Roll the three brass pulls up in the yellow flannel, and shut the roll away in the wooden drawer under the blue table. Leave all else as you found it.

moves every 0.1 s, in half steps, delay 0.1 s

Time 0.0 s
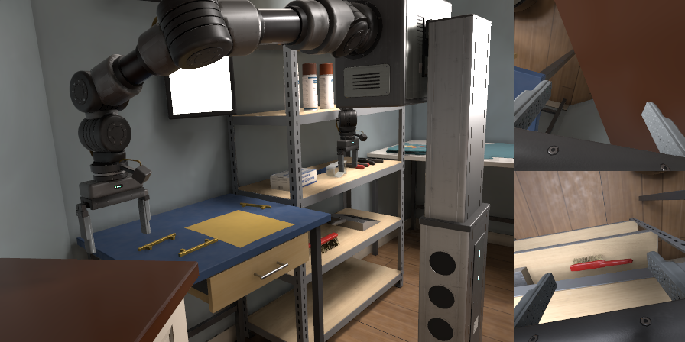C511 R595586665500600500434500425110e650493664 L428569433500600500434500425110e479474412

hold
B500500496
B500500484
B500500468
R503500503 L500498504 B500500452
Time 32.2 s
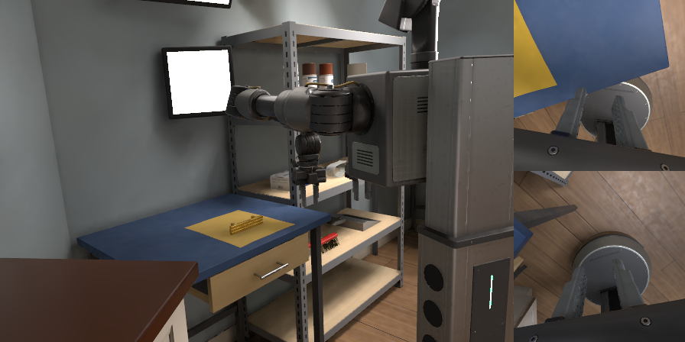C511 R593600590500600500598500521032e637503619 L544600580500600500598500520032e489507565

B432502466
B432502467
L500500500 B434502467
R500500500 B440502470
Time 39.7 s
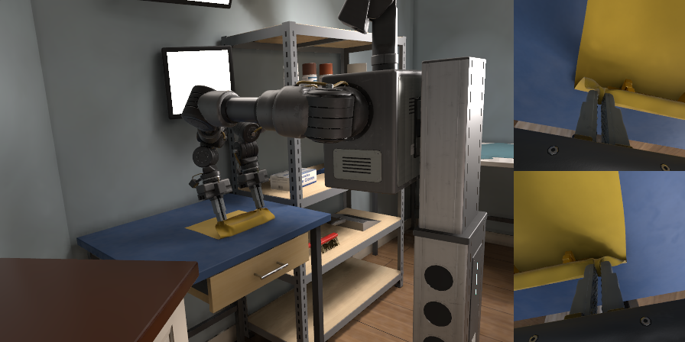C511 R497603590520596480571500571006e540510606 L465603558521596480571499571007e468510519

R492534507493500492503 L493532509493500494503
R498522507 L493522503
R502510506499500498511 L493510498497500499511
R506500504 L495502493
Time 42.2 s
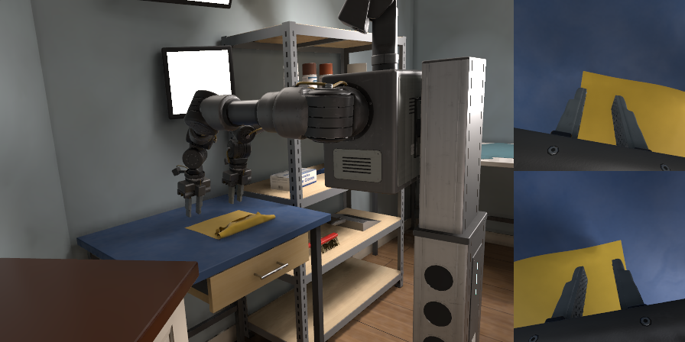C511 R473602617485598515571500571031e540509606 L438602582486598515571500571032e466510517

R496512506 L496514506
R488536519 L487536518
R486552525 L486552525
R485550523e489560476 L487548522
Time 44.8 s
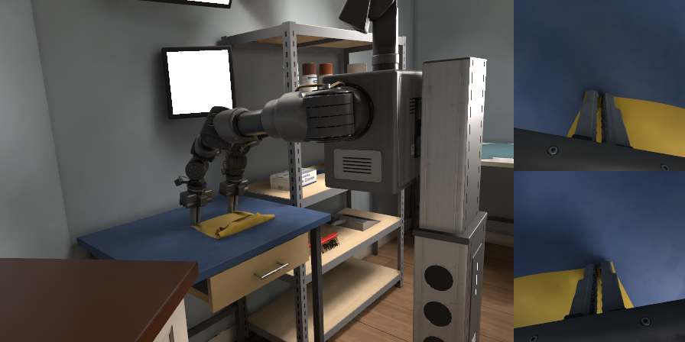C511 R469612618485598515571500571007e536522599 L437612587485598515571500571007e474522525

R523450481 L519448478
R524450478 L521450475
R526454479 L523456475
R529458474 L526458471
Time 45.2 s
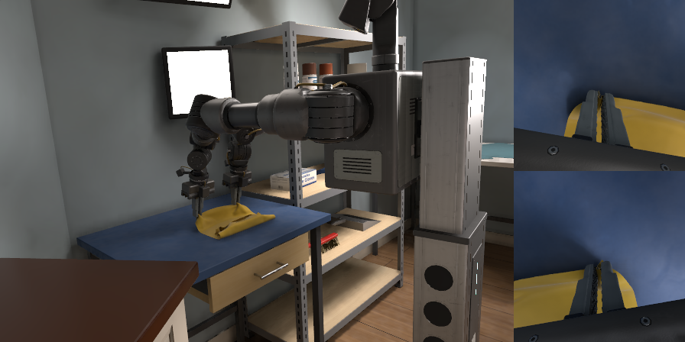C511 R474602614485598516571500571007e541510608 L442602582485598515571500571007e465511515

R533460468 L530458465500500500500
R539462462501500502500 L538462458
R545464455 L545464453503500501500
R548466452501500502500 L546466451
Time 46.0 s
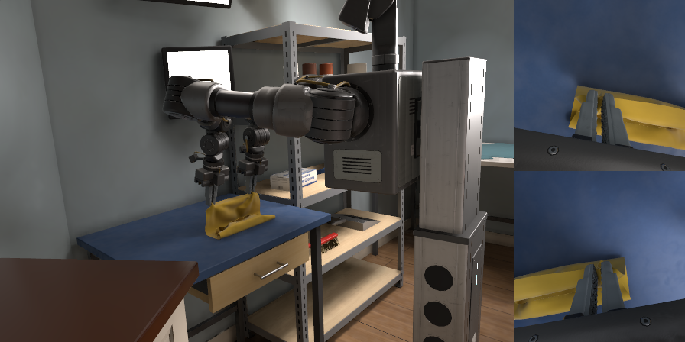C511 R490589599483597517571500571007e549499617 L457589566483597517571500571007e456500500

R548508450503500503500e498486494 L548510450503500503500
R550518451e493482488 L549518450503500503500
R550522451503500503500e487490481 L549524450503500503500
R546530453503500503500 L545528453503500503500
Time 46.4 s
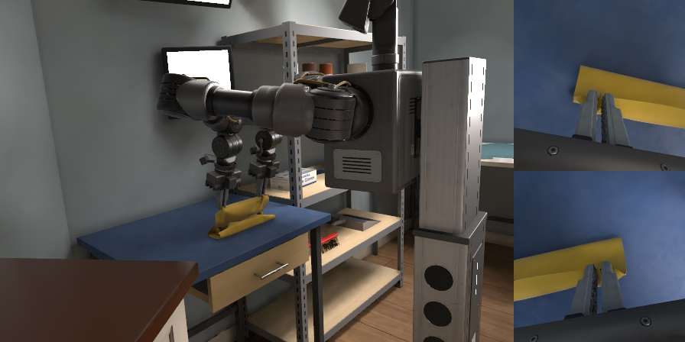C511 R500592588480596520571500571007e548496615 L468592555480596520571500571007e453500494

R542536459503500503500 L540536457501500504500
R536548465503500503500 L535546463501500504500
R531556469505500502500 L531556469504500505500
R526558473505500502500 L526560473504500505500
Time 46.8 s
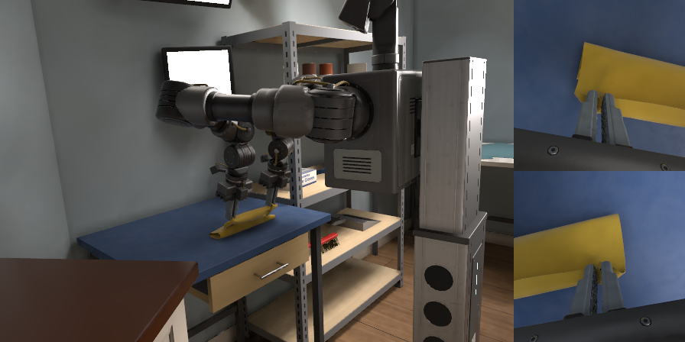C511 R508600581477595522571500571007e544503612 L475600548478595522571500571007e452506495

R521554477505500502500 L521556477504500505500
R517550483503500503500 L517550483
R513544489501500502505 L512544487501500502505
R509528497 L504528492500500500500
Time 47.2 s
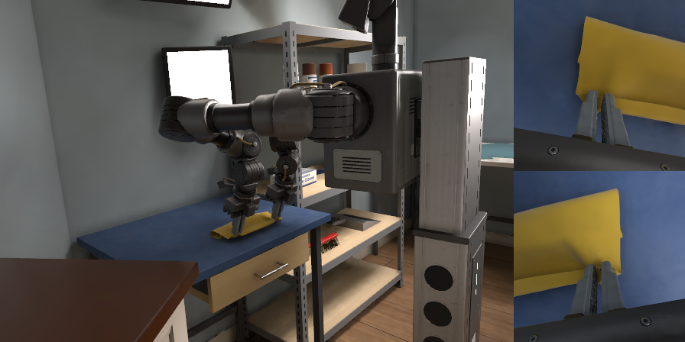C511 R511610577476594524571500571007e541511609 L478610544476594524571500571007e453515496

R507512502500500500511 L498512494500500500511
R506500504 L496500495
R506498504 L496498495
L497498497
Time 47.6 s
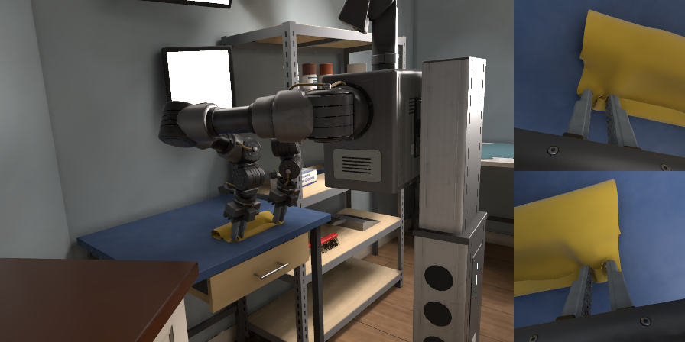C511 R513612578476594524571500571018e542512609 L478612543476594524571500571018e452516495

hold
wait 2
R500500500
hold
R501484502 L500486500
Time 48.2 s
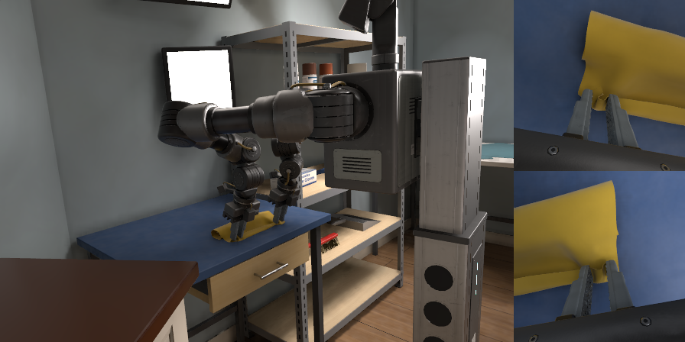C511 R513612578476594524571500571018e542512609 L478612543476594524571500571018e452516495

R500444500e500434494 L500450500
R498410505498506501504e505394490 L504420505500502500500
R491408516496520501500e514398497 L515420518500506500500
R484432536492542501512 L531444538500510500505
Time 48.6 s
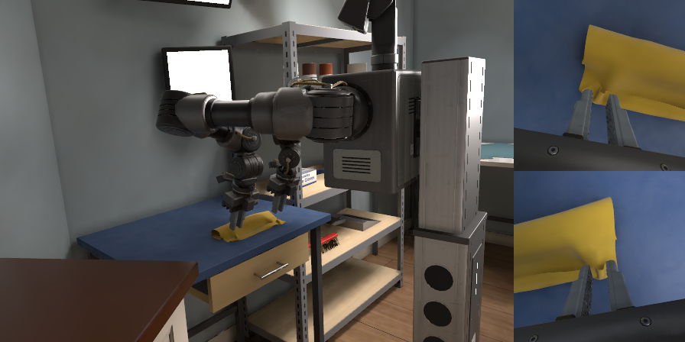C511 R512600579476594524573501569018e542502609 L478601544476594525571500570018e452509495

R468466563485568501500 L547472564500516500500e535472560
R455490581479588501509 L558492581500520500508
R452502588477598502500 L563500588500522500500
R452500584478598504509 L564502585500522500512
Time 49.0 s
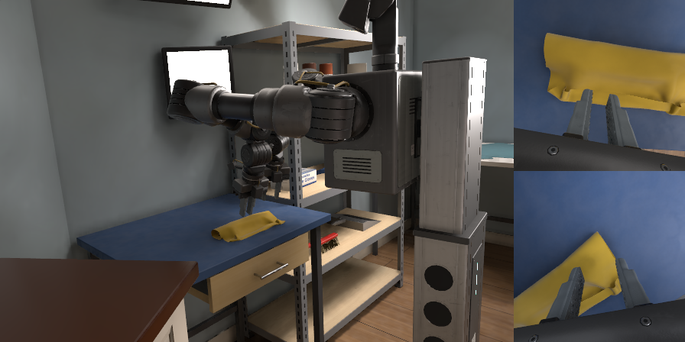C511 R504594593489597522598507518039e548496615 L489596559479594527580500560018e460503508

R453500580480598503500 L565500583500522500500
R452498582480598503509e503518507 L556500569500520500500
R452500582478598504500e495514498 L533498543
R448498583481598505508e488520490
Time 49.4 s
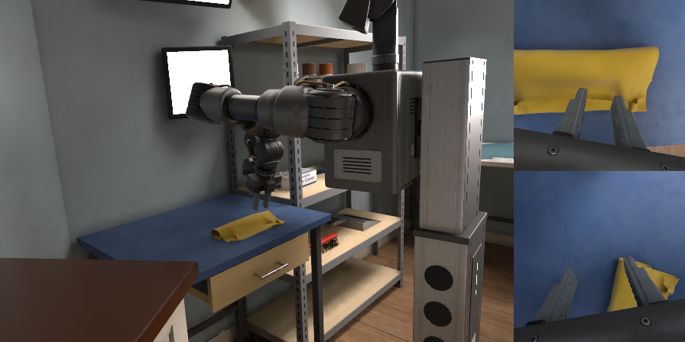C511 R496594607498599513591507460057e549500618 L499596571482594529587501550030e467505517

R446498580481600505500e477536479
R452498567482584504500
R473500542491550503500
hold
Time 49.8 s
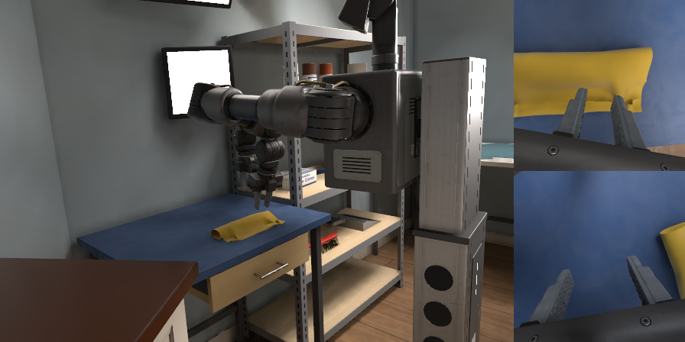C511 R486594621500600500551500414065e545506614 L499596572483594530587500550030e468505518

hold
hold
hold
R498500501500500500500 B494500508
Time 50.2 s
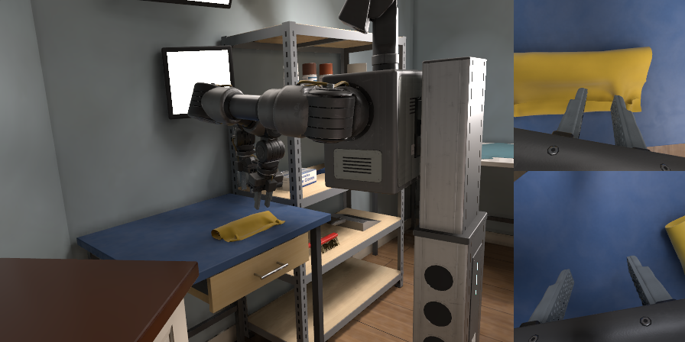C511 R486594622500600500548500412065e545507613 L499596572483594530587500550030e468505518

B481500523
R501496496 B465499542
L505494490 B454498557
R507488483 B449497563
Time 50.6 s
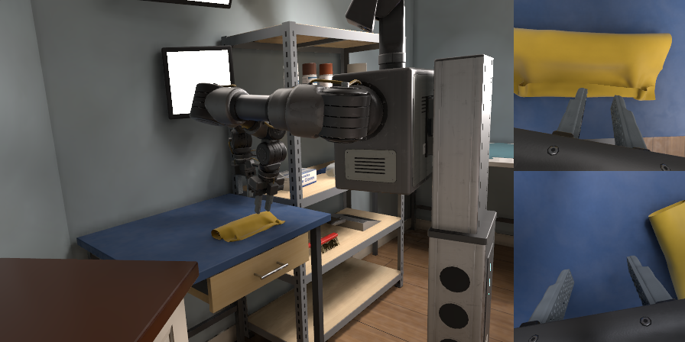C511 R482595604500600500557499418065e543507600 L500597555480594527581500559030e476504498

L508494490 B448497562
B454498554
B466499540
R493510511 L493508511 B481499522
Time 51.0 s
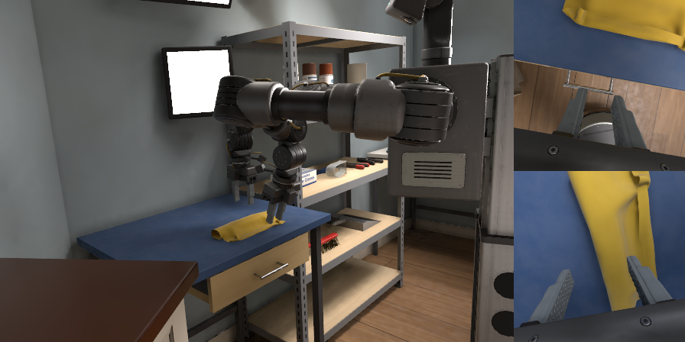C511 R484593573499600501569501428065e542507579 L509596528475594525571500571030e492505468

R497506506
R500502504 L498502504
hold
hold
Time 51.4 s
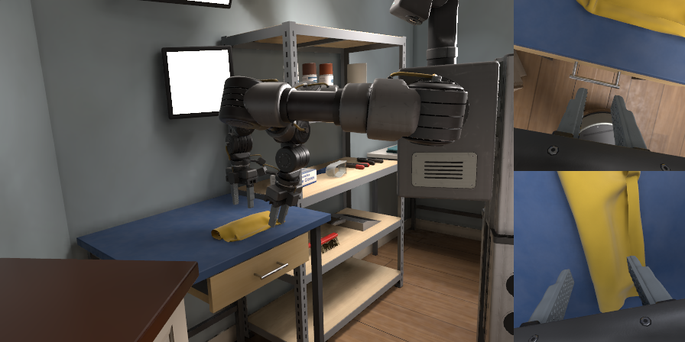C511 R483594571500600500570500429065e542507578 L509596526475594524570500572030e494505466

hold
hold
hold
L498508502
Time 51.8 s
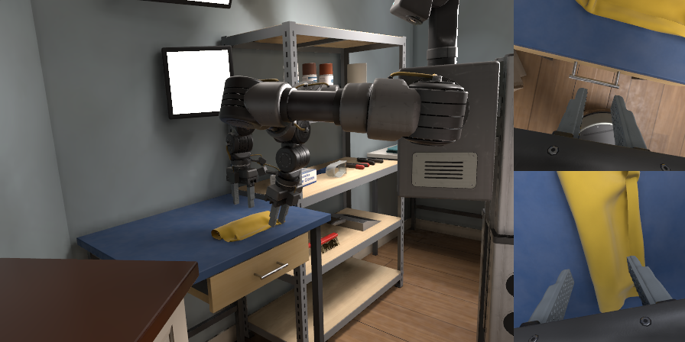C511 R484594571500600500570500429065e542507579 L510596526475594524570500571030e494505466

L492544505
L485586509
L481612512
L479612512
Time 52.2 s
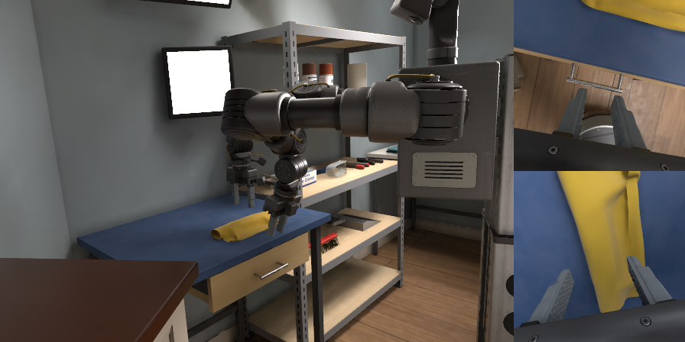C511 R484594572500600500570500429065e542507579 L508607528475594524570500571030e494511467

L481596512
L485582513
L487570513e513548509
L487566513
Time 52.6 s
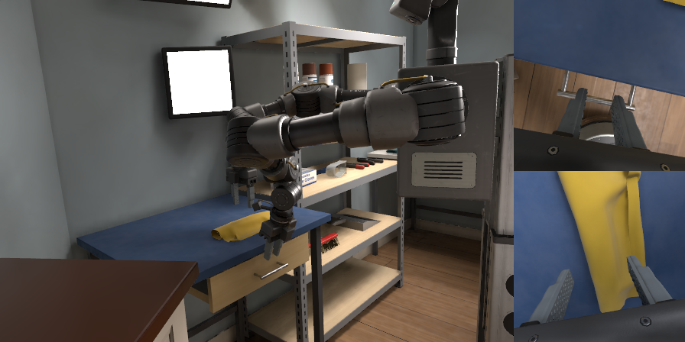C511 R484594572500600500570500429065e542507579 L504625530475594523570500571030e495527468

L489556509
L493544507
L496536504
L498534504
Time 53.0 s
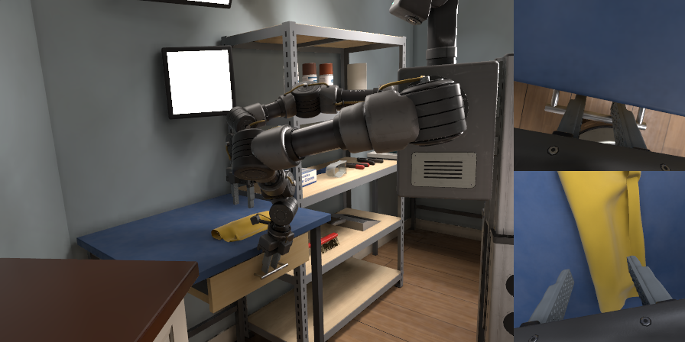C511 R483594572500600500570500429065e542507579 L502636532475594524570500572030e498534469

L498522502
hold
hold
hold
L509500491500500498500
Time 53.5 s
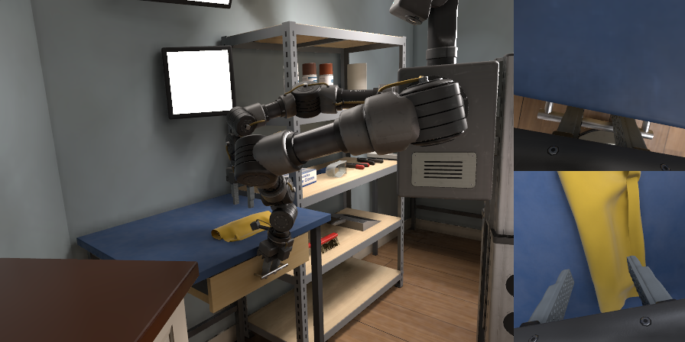C511 R484594572500600500570500429065e542507579 L502640533475594524570500571030e499538469

L522500480498500496500
L543500458493500493500
L561502441489500489500
L572502430487500487500
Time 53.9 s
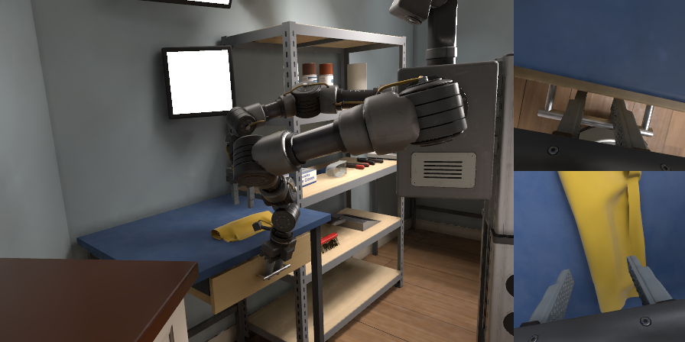C511 R483594572500600500570500429065e542507579 L505640529477595522570500571030e498538468

L574502426485500487500e495500490
L574502426485500485500e495502490
L572500428487500485500e497504492
L572500428487500485500
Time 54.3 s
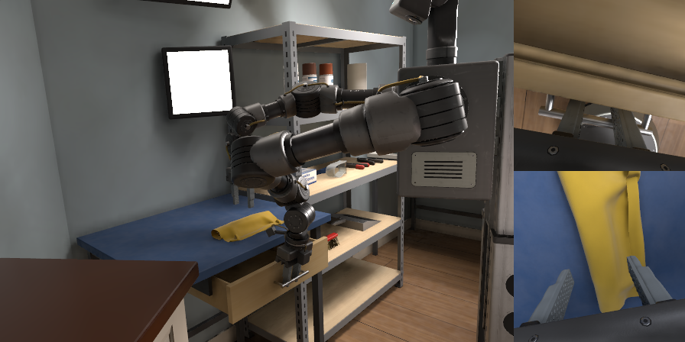C511 R483594572500600500570500429065e542507579 L519640516486598514570500571030e497538465

L574500428487500487500
L574500428485500487500
L572500430487500487500
L565500436487498487500
